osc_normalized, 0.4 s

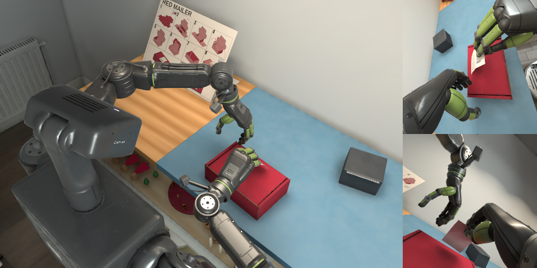R 502 -46 1028, 86 7 -50, 50 4 87, 0, tips 15 40 124, 20 52 125, 4 50 126, -12 46 121, -28 49 110. L 551 59 1007, -14 27 -95, -42 86 30, 61, tips 15 -9 124, 21 -85 125, 4 -85 126, -13 -85 121, -27 -87 109. Base. Camera -141 -454 1893, 51 47 -72, 68 -74 0

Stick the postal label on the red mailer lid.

[0.001, -0.003, -0.001, 0.000, 0.000, 0.000, 1.00, 0.000, 0.000, 0.000, 0.000, 0.000, 0.000, 0.000, 0.000, 0.000, 0.000, 0.000, 0.000, 0.000, 0.000, 0.000, 0.001, -0.006, 0.000, 0.000, 0.000, 0.000, -0.27, 0.000, 0.000, 0.000, 0.000, 0.000, 0.000, 0.000, 0.000, 0.000, 0.000, 0.000, 0.000, 0.000, 0.000, 0.000, 0.000, 0.000, 0.000]
